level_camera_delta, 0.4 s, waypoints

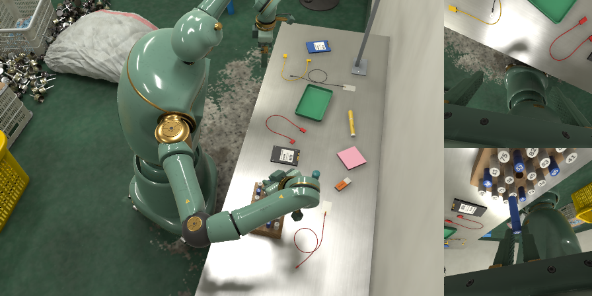R 92 1046 583, -36 73 58, -83 4 -56, 14. L 105 977 1082, 0 100 0, -8 0 -100, 110. Base. Camera 1206, -4 83 56, 100 5 0

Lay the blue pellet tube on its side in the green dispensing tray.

R545498590496464462494 L500500500500500500500 B500500500
